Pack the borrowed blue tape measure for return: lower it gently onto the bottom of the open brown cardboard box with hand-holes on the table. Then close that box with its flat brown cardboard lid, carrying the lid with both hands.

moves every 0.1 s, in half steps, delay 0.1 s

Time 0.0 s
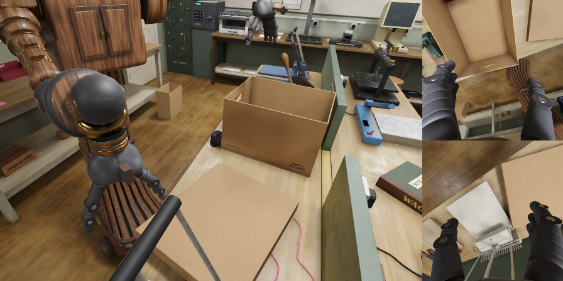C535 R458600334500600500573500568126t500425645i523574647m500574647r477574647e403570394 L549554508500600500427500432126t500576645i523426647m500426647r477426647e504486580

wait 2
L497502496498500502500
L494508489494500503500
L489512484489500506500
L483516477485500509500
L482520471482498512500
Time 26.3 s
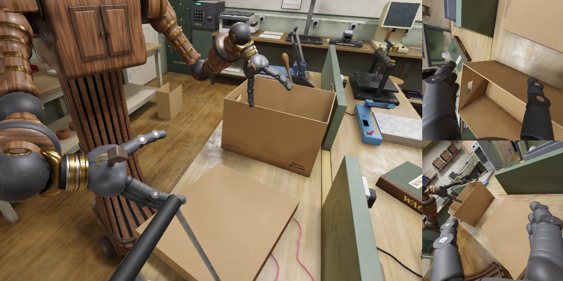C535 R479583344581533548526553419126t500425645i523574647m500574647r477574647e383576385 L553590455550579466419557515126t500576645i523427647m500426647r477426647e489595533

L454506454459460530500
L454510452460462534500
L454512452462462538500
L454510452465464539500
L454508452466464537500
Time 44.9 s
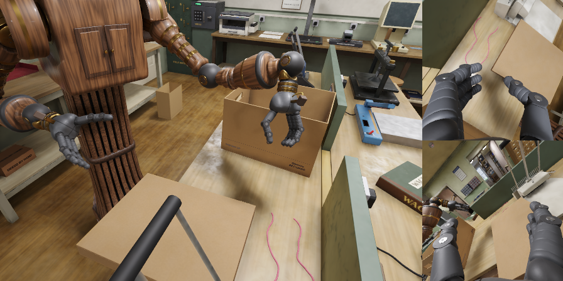C535 R419600391590507457461558428126t500424645i523574647m500573647r477574647e292604458 L556605408491585448402482487040t500530645i523472646m500472646r477472647e501586490

L542474610507456495500
L535470609507454493500
L531470610507454493500
L525472609506450491500
L518478604506448491500
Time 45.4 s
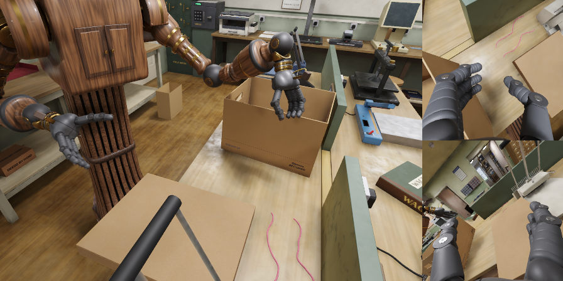C535 R420600391590507457461558428126t500424645i523574647m500573647r477574647e292604457 L568598438518588456416490446040t500530645i523472646m500472646r477472647e505593512

L517490588506450491500
L517504568504454491500
L513522548503462493500
L510534533501472496500
L505538517502484498500
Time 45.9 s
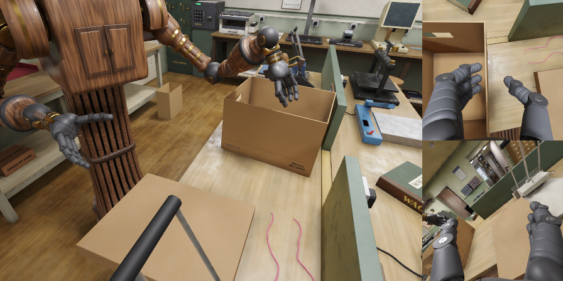C535 R419600391590507457461558428126t500424645i523574647m500573647r477574647e292605458 L574597461541587473447499415040t500530645i523472646m500472646r477472647e505596529

L501534506
L498520500
L498508500
hold
hold
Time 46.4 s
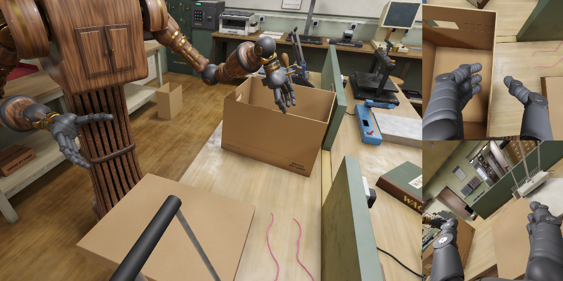C535 R420600391590507457461558428126t500424645i523574647m500573647r477574647e292605458 L574604463544587477453500412040t500530645i523472646m500472646r477472647e502599532

L500518500t500496500i500504500m500504500r500504500
L500538500t500495500i500505500r500505500
L500548500t500495500m500504500r500505500
L500546500t500495500i500505500m500504500r500505500
L500540500t500495500i500504500m500504500r500505500
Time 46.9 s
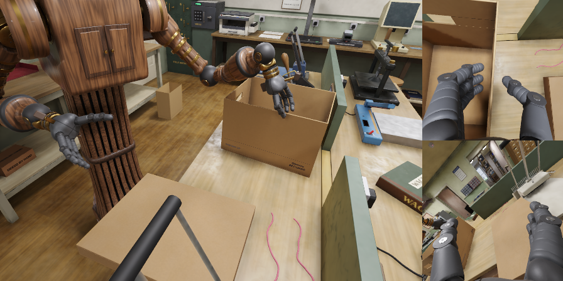C535 R420600391590507457461558428126t500424645i523574647m500573647r477574647e292605458 L574611463544587477453500412033t500526645i523476646m500476646r477476647e500602533

L498532500t500495500i500504500m500504500r500505500
L498516500t500495500i500504500m500504500r500505500
Lt500495500i500504500m500504500r500505500
Lt500495500i500504500m500504500r500505500
Lt500495500i500504500m500504500r500505500
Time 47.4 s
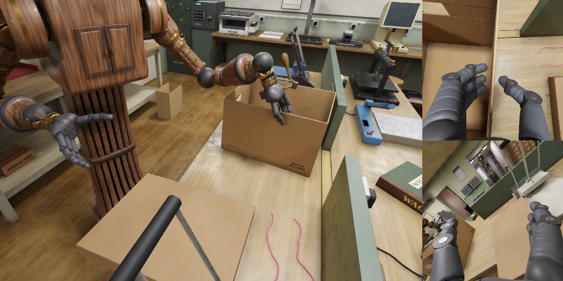C535 R420600391590507457461558428126t500424645i523574647m500573647r477574647e292605458 L574618463544587477453500412021t500520645i523482646m500481646r477483647e497604534

Lt500495500i500504500m500504500r500505500
Lt500495500i500504500m500504500r500505500
L500500500t500495500i500505500m500504500r500505500
Lt500495500i500505500m500504500r500506500
Lt500495500i500505500m500504500r500506500
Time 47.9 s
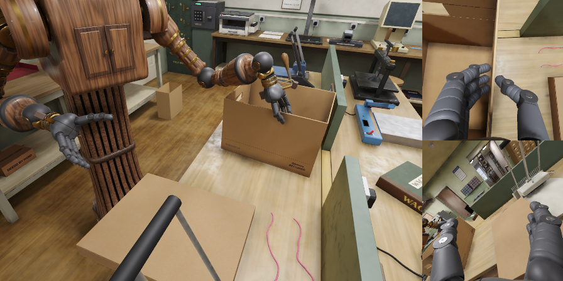C535 R420600391590507457461558428126t500424645i523574647m500573647r477574647e292605458 L574618463544587477453500412009t500513645i523488646m500487646r477490647e497604534

Lt500495500i500505500m500504500r500501499
Lt500501500i500505500m500504500r500500499
Lt500501500i500500499m500504501
Lt500498499i500502499m500499500r500502499
Lt500493498i500503499m500501499r500504499
